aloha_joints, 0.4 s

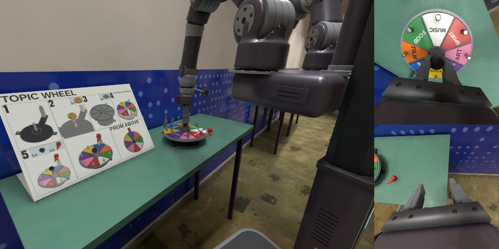R joints 33 25 49 85 89 33 34, 479 -315 186, 54 31 -79, 50 -87 0, 62. L joints -9 39 38 84 -1 18 63, 441 130 107, 1 0 -100, -80 60 -1, 32. Torso joints 788. Base. Camera -227 595 361, 77 -55 -32, -57 -82 3
[-0.155, 0.685, 0.670, 1.459, -0.013, 0.319, 1.096, 0.34, 0.576, 0.444, 0.859, 1.484, 1.561, 0.581, 0.592, 0.66, 0.788, 0.000, 0.000, 0.000]

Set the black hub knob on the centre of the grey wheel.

[-0.157, 0.698, 0.655, 1.460, -0.028, 0.329, 0.227, 0.24, 0.575, 0.444, 0.859, 1.485, 1.561, 0.581, 0.592, 0.66, 0.787, 0.000, 0.000, 0.000]
